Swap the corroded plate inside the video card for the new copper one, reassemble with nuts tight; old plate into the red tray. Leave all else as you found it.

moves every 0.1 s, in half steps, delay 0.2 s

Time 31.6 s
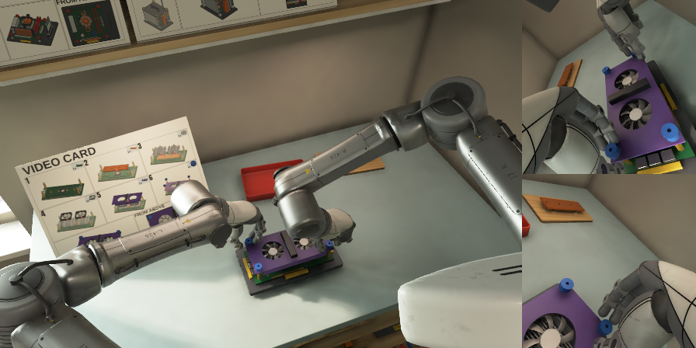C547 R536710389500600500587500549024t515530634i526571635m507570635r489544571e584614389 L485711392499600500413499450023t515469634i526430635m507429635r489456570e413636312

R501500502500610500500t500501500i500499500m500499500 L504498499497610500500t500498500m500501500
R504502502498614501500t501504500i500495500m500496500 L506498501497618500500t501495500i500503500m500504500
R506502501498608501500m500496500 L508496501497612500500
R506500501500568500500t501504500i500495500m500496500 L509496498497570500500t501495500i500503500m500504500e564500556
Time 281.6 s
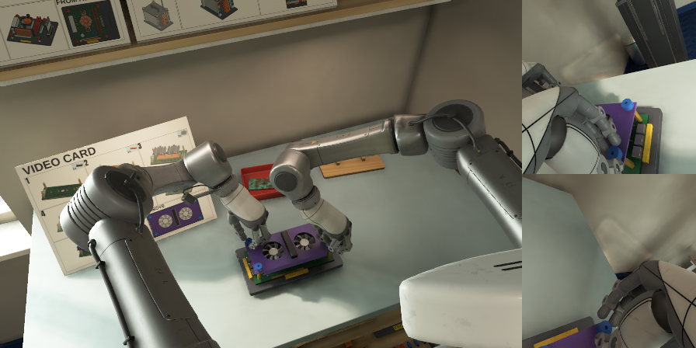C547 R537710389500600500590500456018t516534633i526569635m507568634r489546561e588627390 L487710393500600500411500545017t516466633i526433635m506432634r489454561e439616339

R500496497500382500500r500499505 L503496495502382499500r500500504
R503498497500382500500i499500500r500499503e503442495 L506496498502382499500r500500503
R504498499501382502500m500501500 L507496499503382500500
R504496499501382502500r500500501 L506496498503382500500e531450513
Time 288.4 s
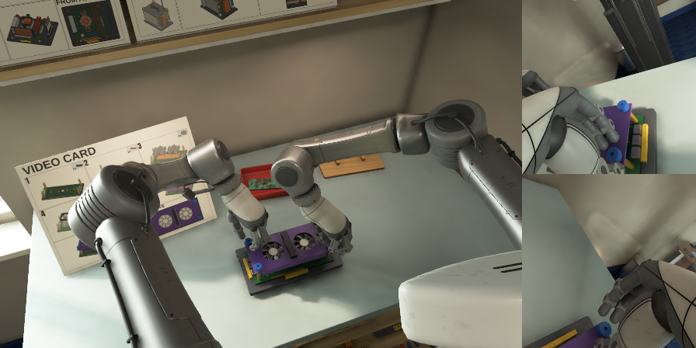C547 R536710389500600499579499439030t515527634i526573635m506574635r489544568e590628391 L486710392500600499421500561029t515471633i526427635m507427635r489456566e443618342

R500470497r500500501 L500470497t500499500
R503460497 L500458497
R506456498500498500500i500501500 L498454494500498500500t500501500i500498500m500498500
R519448498500490500500t499496500i500504500m500504500e513462500 L487448487500488500500t499505500i500495500m500495500
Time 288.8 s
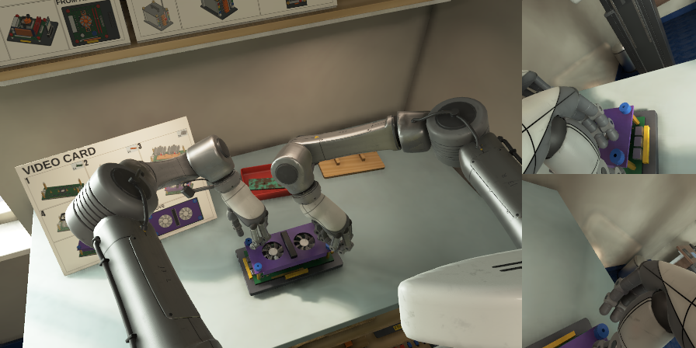C547 R536707389500600499579499439032t515527634i525574635m506575635r489544571e590626391 L486707392500600499421500562032t515474634i526426635m507426635r489456571e443616341

R534440498500478500500t499493500i500507500m500507501e522440498 L474440477500478500500t499508500i500492500m500492500
R549434497500470500500t498490500i500510500m500510501e526422494 L462432469500470500500t498510500i500490500m500490500
R556432496500464500500t498489500i500511500m500510500e531420490 L455432464500464500500t498511500i500489500m500489500
R552440497500466500500t498489500i500511500m500511500e528426487 L459442466500466500500t498511500i500489500m500489500
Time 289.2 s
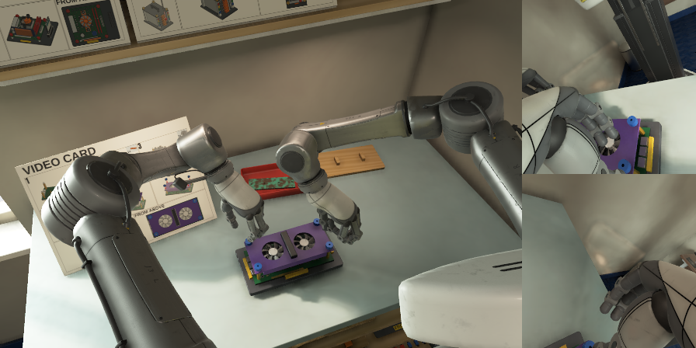C547 R540696389500600500584500446039t514523634i525578636m506579635r489544571e594617391 L483696390500600500416500554041t514478634i526421635m507421635r489456571e437607336

R543454499499474498500t498489500i500511500m500511500e521446488 L469456474499474498500t498511500i500489500m500489500
R527474501500486497500t498489500i500511500m500511500e509472492 L481474487499486498500t498511500i500489500m500489500
R511492501t498489500i500511500m500511500 Lt498511500i500490500m500489500
Rt498489499i500510500m500511500 L502498499t498511499i500490500m500489500
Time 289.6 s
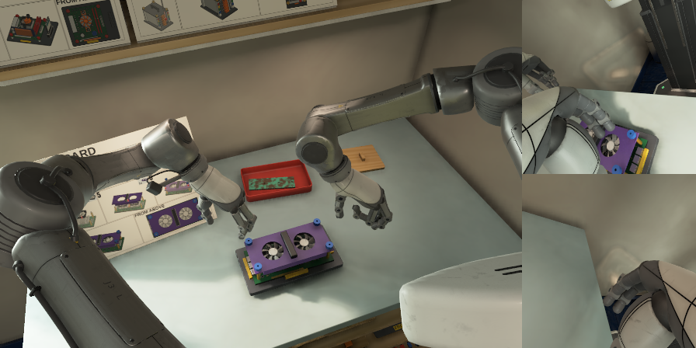C547 R551683388499600500594501467066t512510634i525592636m506592636r489544571e602600388 L475683383500600500405500533069t512491634i526406635m507407635r489456571e426597322

R502500499499500498500t498490499i500510500m500511500 Lt498510499i500491500m500489500
R502498496t499491498i500509499m500510499 Lt499508499i500492500m500491500
Rt499494499 Lm500495500
Rm500503500 Li500498500
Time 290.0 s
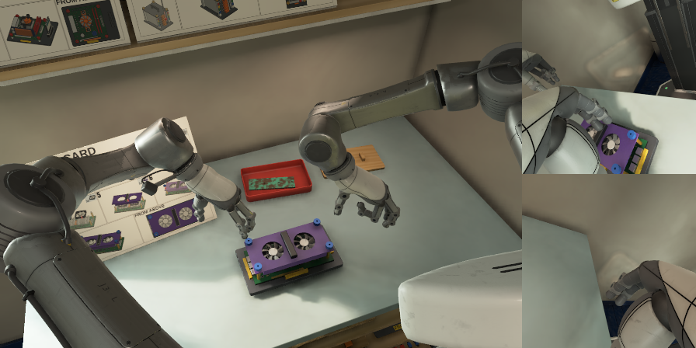C547 R552682389500600500595500469095t510496634i526607636m507607636r489544571e602599388 L474682383500600500405500531097t509506634i526392635m507392635r489456571e425596321

hold
hold
hold
hold
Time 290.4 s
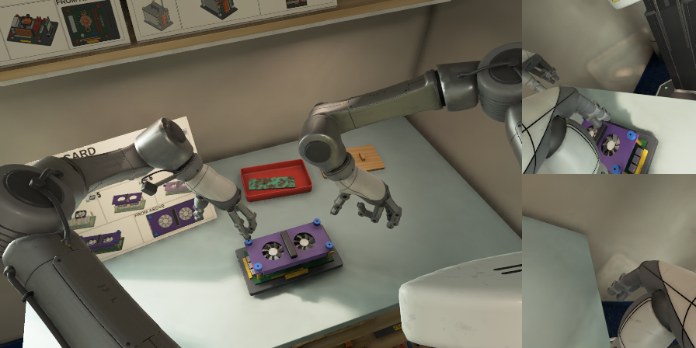C547 R552682389501600500595499469104t509490633i526612635m507613635r489544571e602599388 L474682383500600500405500531104t509510633i526388635m507387635r489456571e425596321

hold
hold
hold
hold
